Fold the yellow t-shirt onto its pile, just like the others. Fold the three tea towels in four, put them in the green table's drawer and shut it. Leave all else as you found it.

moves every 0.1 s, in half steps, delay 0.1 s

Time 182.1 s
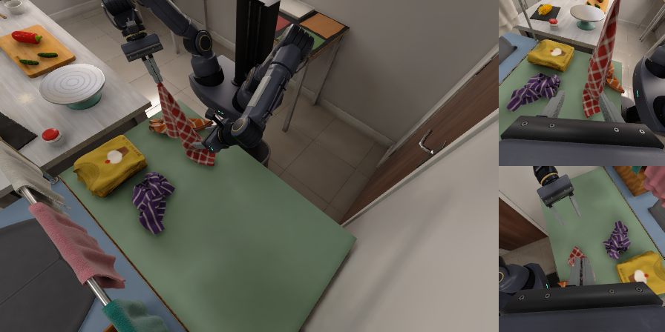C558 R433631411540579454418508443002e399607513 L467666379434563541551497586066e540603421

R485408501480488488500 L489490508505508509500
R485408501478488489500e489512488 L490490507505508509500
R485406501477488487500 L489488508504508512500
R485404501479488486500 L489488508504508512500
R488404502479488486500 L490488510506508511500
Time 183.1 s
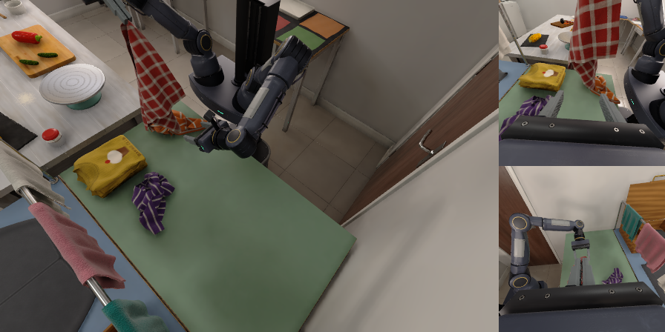C558 R425584411566548442434500425002e402610499 L461661382432547556563500577069e539608414

hold
R499498503499500498500 L499498503
hold
hold
R500500504
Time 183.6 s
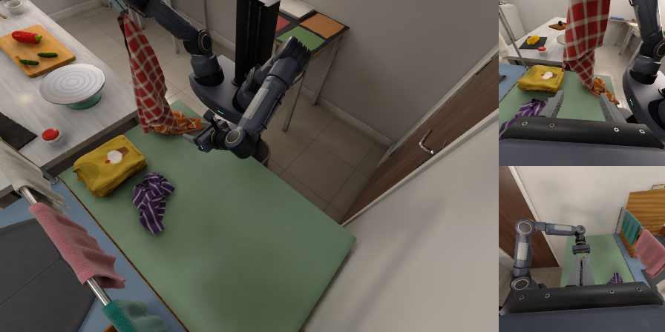C558 R425583411567547442434500425002e402610499 L461661382432547556563500577069e539608414

hold
hold
hold
hold
hold
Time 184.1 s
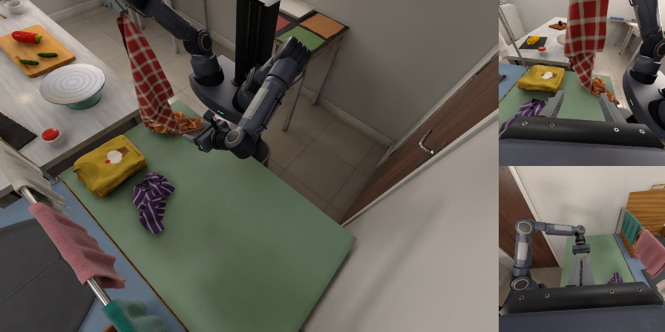C558 R425583411567547442434500425002e402610499 L461661382432547556563500577069e539608414

hold
hold
hold
B500501500
B500507500
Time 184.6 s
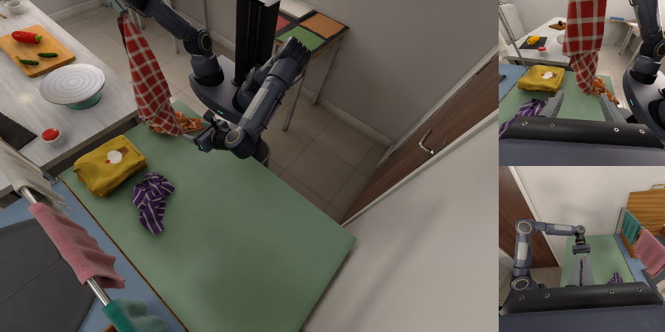C558 R425583411567547442434500425002e402610499 L461661382432547556563500577069e539608414

B500517500
B500529500
B500541500
B500551500
B500558500
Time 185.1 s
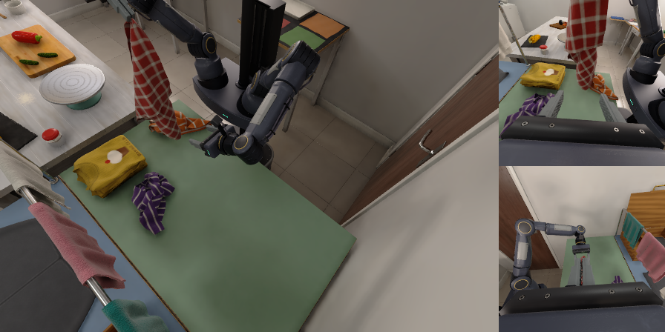C558 R434583402567547442434500425002e414610489 L471661374432547556563500577069e551608403

B500565500
B500568500
B501570500
B501568501
B500565501
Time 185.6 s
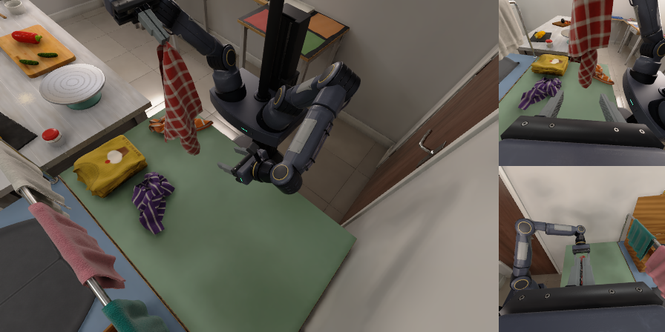C558 R461583380567547442434500425002e440610465 L497661351432547556563500577069e577608380

B500560500
B500554500
B500545500
B500534500
L497498506 B500523500
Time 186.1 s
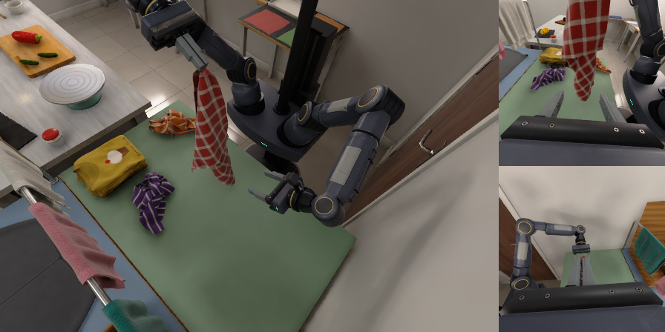C558 R482583361567547442434500425002e459610449 L518661332432547556563500577069e596608364

B500511500
hold
hold
hold
hold
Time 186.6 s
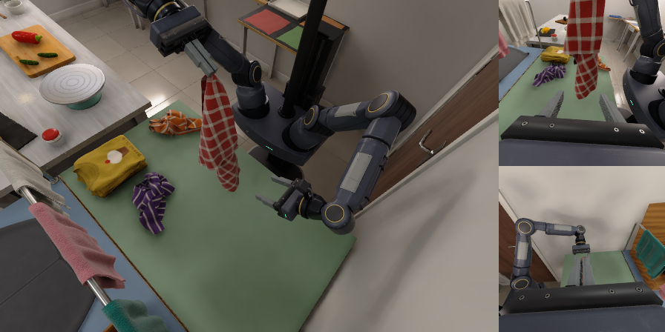C558 R484583359567547442434500425002e462610447 L521661330432547556563500577069e598608362

hold
hold
hold
hold
hold
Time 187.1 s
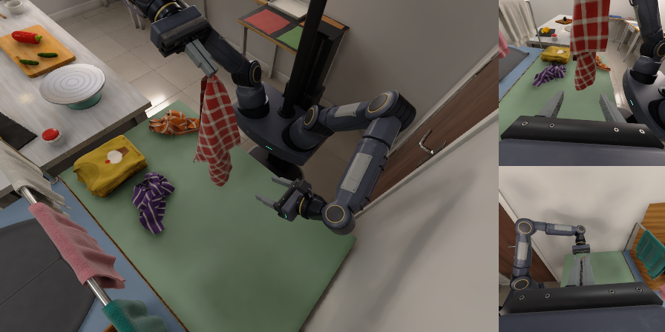C558 R485583358567547442434500425002e462610447 L521661330432547556563500577069e598608362

hold
hold
hold
hold
hold
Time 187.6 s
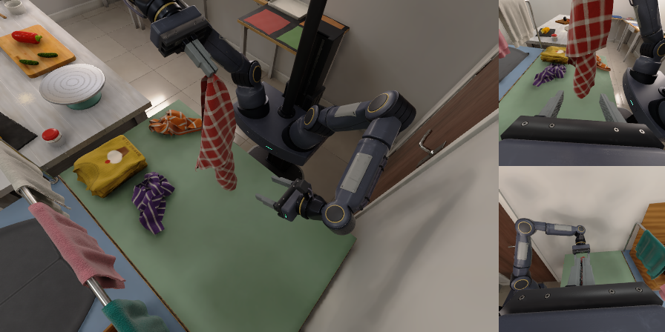C558 R485583358567547442434500425002e462610447 L521661330432547556563500577069e598608362

hold
hold
hold
hold
hold
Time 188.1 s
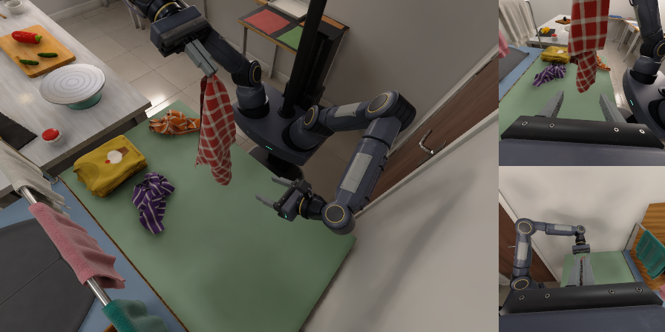C558 R485583358567547442434500425002e462610447 L521661330432547556563500577069e598608362

hold
hold
hold
hold
hold
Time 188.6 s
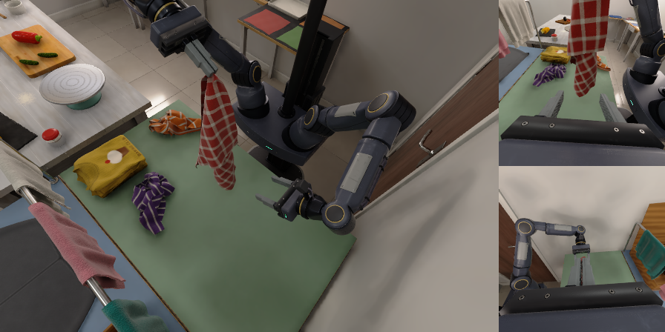C558 R485583358567547442434500425002e462610447 L521661330432547556563500577069e598608362

hold
hold
hold
hold
hold
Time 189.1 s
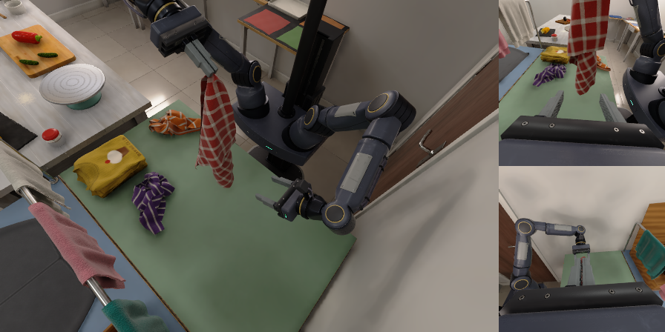C558 R485583358567547442434500425002e462610447 L521661330432547556563500577069e598608362

hold
hold
hold
hold
hold
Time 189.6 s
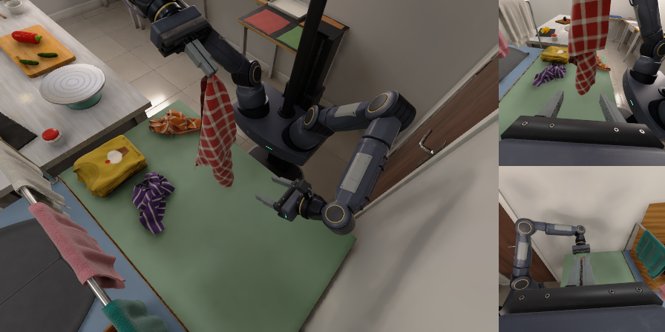C558 R485583358567547442434500425002e462610447 L521661330432547556563500577069e598608362

hold
hold
hold
hold
hold
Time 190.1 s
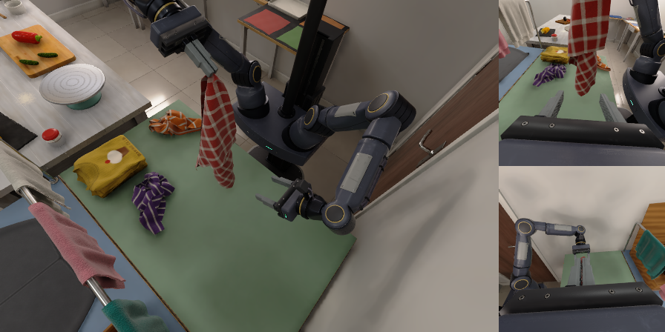C558 R485583358567547442434500425002e462610447 L521661330432547556563500577069e598608362

hold
hold
hold
hold
hold
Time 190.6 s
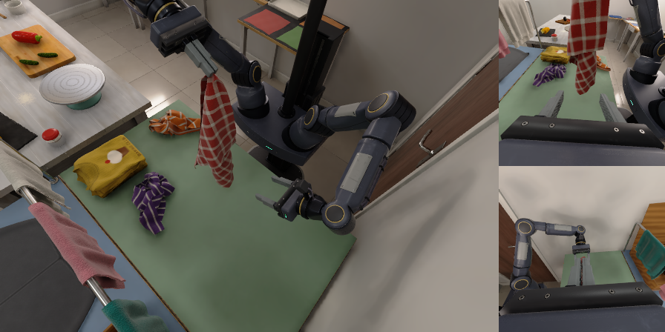C558 R485583358567547442434500425002e462610447 L521661330432547556563500577069e598608362

hold
hold
hold
hold
hold
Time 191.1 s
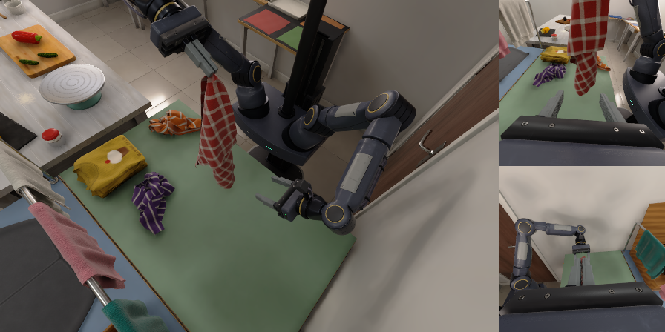C558 R485583358567547442434500425002e462610447 L521661330432547556563500577069e598608362

hold
R499500503500506500500 L499496510500494500500
R496500502500514500500 L497492515501488502500
R495500503500516500500 L497488520499486503500
R494500501498516501500 L496488518499484503497
R493502499500518500500 L494490519501484502500
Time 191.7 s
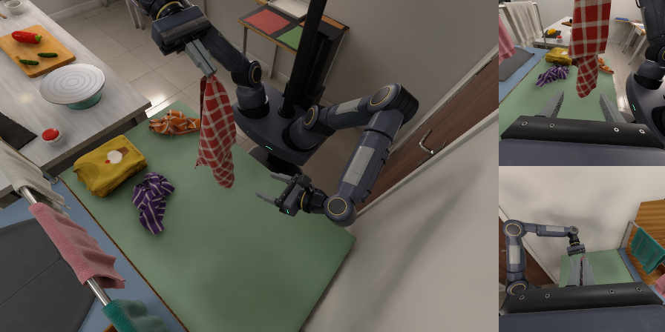C558 R484584358561547436427500431002e460609453 L520659333426546549556500583069e601604367

R493502499500518500500 L494490519502486504500
R494502501500516500500 L496490518500486504496
R494502501498516501500 L496490518499486503500
R492502502498518501500 L496488518501486502500
R494502501500518500500 L496488518501486502500
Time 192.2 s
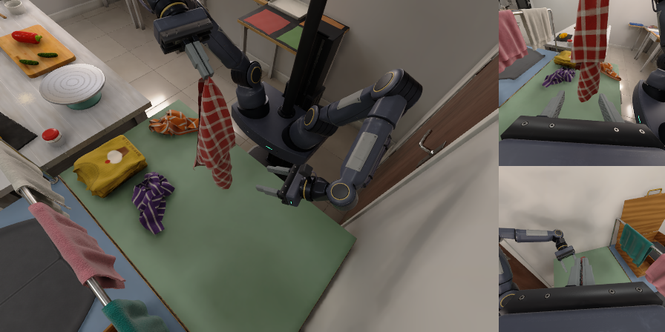C558 R482585357550547427418500443002e460606461 L519657337419544540545501589065e603600376

R493502499500518500500 L496490518501484502500
R493502499500516500500 L498490517499486503496
R494500501500516500500 L498490517499486503500
R494500501500518500500 L496490518501486502500
R495500503500518500500 L496490518501486502500
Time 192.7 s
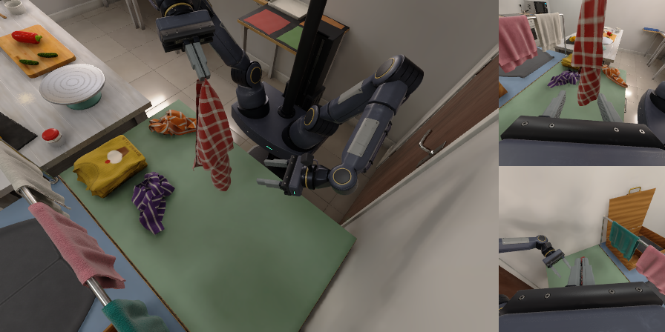C558 R480585356537547420409500458002e462603467 L518654341414542528531501595061e604597385

R492502502500518500500 L496488518499486503500
R492500502498516501500 L496488518499484503500
R494502501498516501500 L496490518502484504497
R494502501500518500500 L498490517502486504500
R494500501500518500500 L498490517499486503500
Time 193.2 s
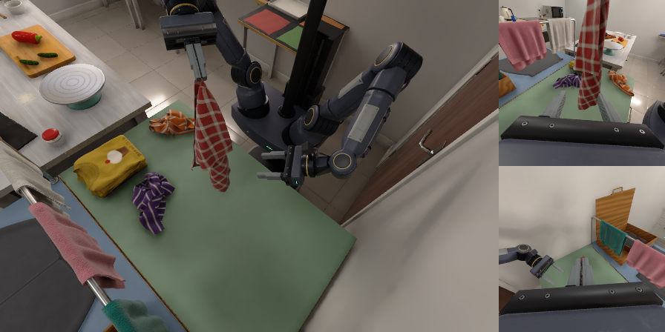C558 R478586356526547416404500471002e465601472 L517652345410540518520501598058e606594395

R494500501500516500500 L498490517499486503500
R493502504500516500500 L498490517501486502497
R494502501500518500500 L498490517501486502500
R494500501500518500500 L498490517501486502500
R494502501500518500500 L498490517499484503500
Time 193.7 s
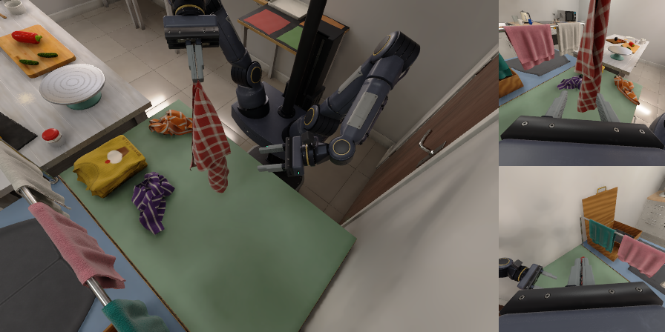C558 R476587356513547413401500485002e469599475 L516650349408538506507501600055e607593405

R492502502500518500500 L498490517499484503500
R495502503500516500500 L498488517499486503500
R495500503500516500500 L498490517502486504496
R494500501500518500500 L498490517502486504500
R492502502500518500500 L499490519501486502495
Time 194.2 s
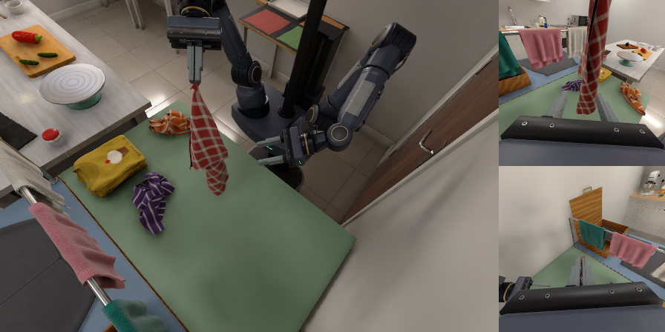C558 R474588356500547412400500500002e472597476 L515648353407535494494500600055e608593416

R495502503500516500500 L500490516499486503500
R495500503498516501500 L500490516499486503500
hold
R499500503500504500500
R499500503
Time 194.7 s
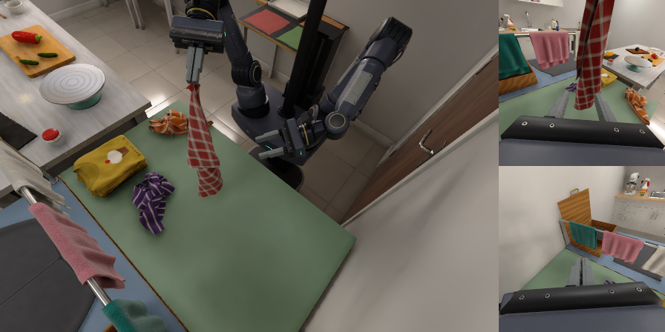C558 R473588356491547412401500511002e474596477 L515646355407534486485501599050e609594423

hold
hold
hold
R502498504
hold
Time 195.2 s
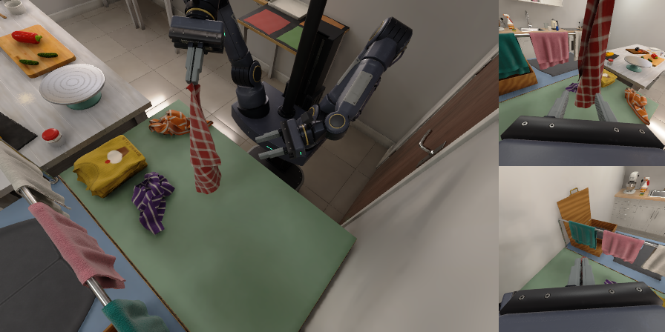C558 R473588356491547412401500511002e474596477 L515646355407534486485500599050e609594423

R500498504
hold
R502498504
hold
hold
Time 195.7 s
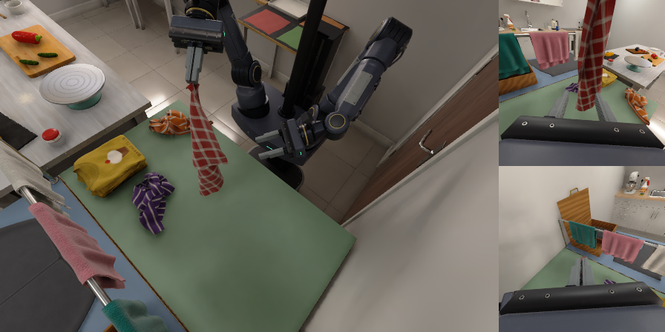C558 R473588356491547412401500511002e474596477 L515646355407534486485500599050e609594423

hold
hold
hold
hold
hold
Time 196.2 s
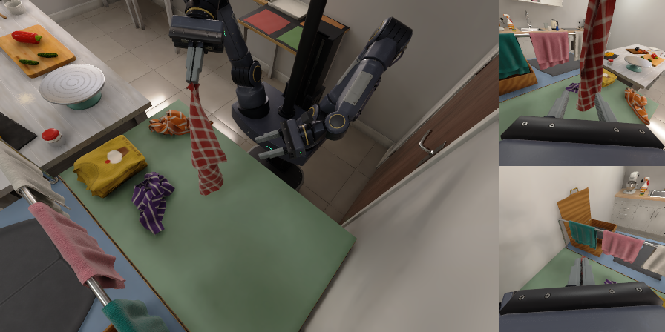C558 R473588356491547412401500511002e474596477 L515646355407534486485500599050e609594423

hold
hold
hold
hold
hold
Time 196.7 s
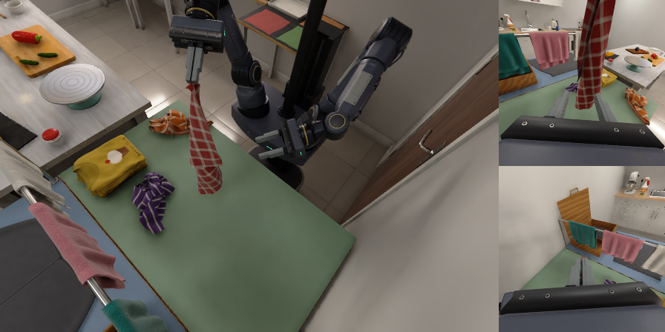C558 R473588356491547412401500511002e474596477 L515646355407534486485500599050e609594423

hold
hold
hold
hold
hold
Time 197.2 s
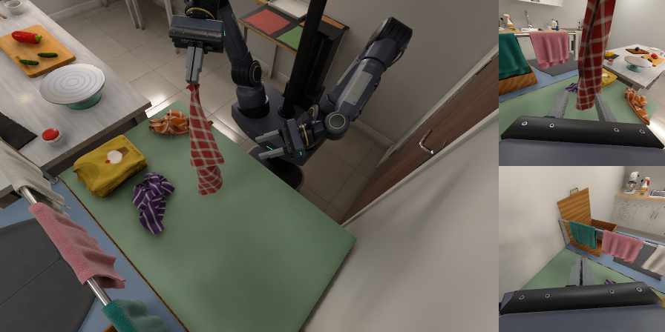C558 R473588356491547412401500511002e474596477 L515646355407534486485500599050e609594423

hold
hold
hold
hold
hold
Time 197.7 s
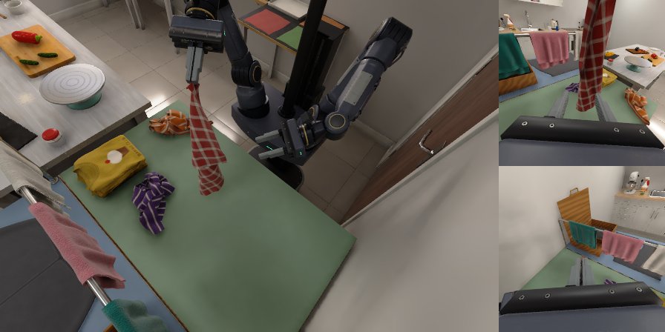C558 R473588356491547412401500511002e474596477 L515646355407534486485500599050e609594423

hold
hold
hold
hold
hold
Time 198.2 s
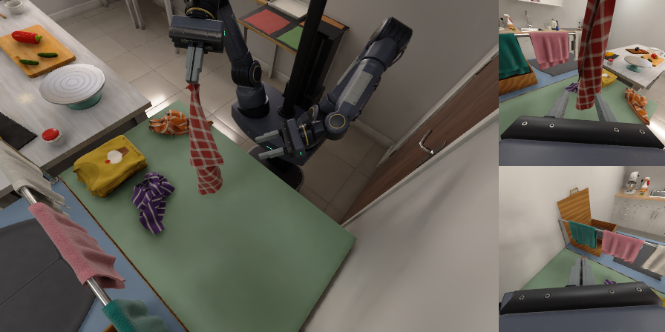C558 R473588356491547412401500511002e474596477 L515646355407534486485500599050e609594423

hold
L487504498499494503495
L470510491500490504490
L462514489500488504500
L462514489498488505485
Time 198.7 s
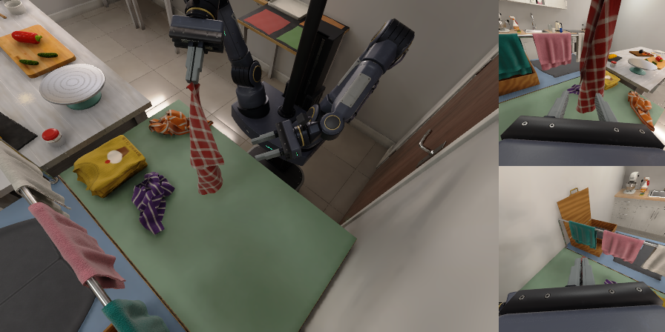C558 R473588356491547412401500511002e474596477 L510648353407532481480500598050e610594418

L462512489498486505500
L462512489498486505490
L462512489497488504500
L465514490497490504500
L472510490499492503500
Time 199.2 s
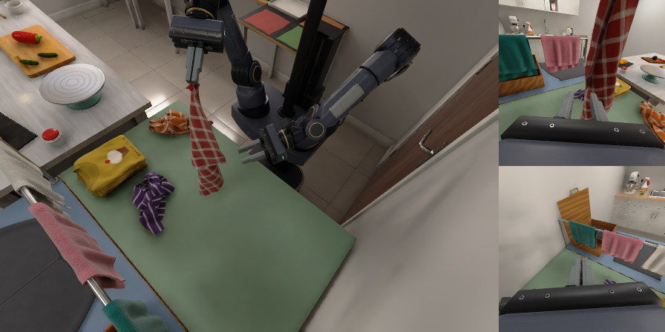C558 R473588356491547412401500511002e474596477 L500652350409528470469501595030e608593404

L478508494
L482504496
L482504496
L481502494
L481502494
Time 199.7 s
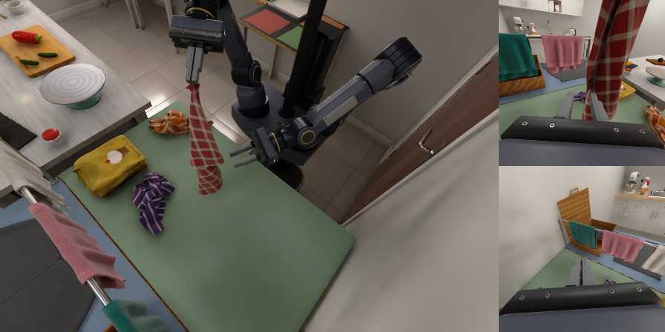C558 R473588356491547412401500511002e474596477 L494654348409528469467500595030e606594395

L481504494
L482504496
L484504495
L486502496e483500486
L485504497e477496492
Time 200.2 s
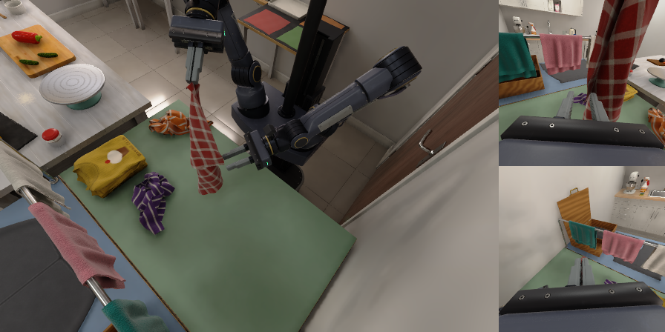C558 R473588356491547412401500511002e474596477 L490655346409528469467500595030e603595388

L481502499e472496495
L482504496e475496495
Le486498499
hold
hold
